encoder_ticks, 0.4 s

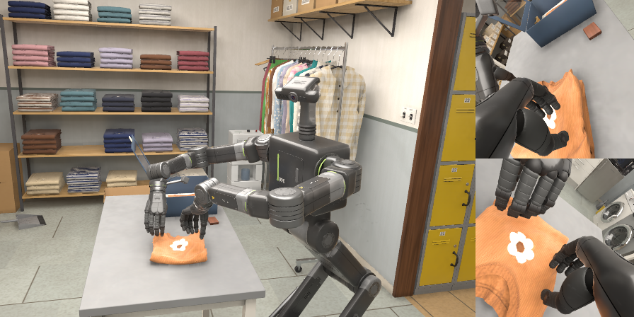R joints 70 51 -69 92 95 -60 -33, 514 -200 65, 1 0 -100, 41 91 0, 35, tips 15 22 124, 21 72 125, 4 72 125, -13 73 121, -28 74 109. L joints 90 20 -95 96 97 -49 -18, 418 -77 86, 0 0 -100, 0 100 0, 36, tips 15 -21 124, 21 -72 125, 4 -72 125, -12 -72 122, -28 -75 109. Torso joints 274. Base. Camera 982 1107 713, -50 -83 -26, -86 51 4
2842,2633,1262,3093,3124,1362,1671,35,15,22,124,21,72,125,4,72,125,-13,73,121,-28,74,109,3071,2275,969,3139,3154,1495,1842,36,15,-21,124,21,-72,125,4,-72,125,-12,-72,122,-28,-75,109,274,0,0,2048

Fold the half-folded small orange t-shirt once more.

2828,2630,1260,3087,3117,1375,1662,36,15,21,124,21,72,125,4,72,125,-13,73,121,-28,75,109,3066,2211,963,3121,3120,1507,1886,36,15,-21,124,21,-73,126,4,-72,125,-12,-72,122,-28,-75,109,274,0,0,2048
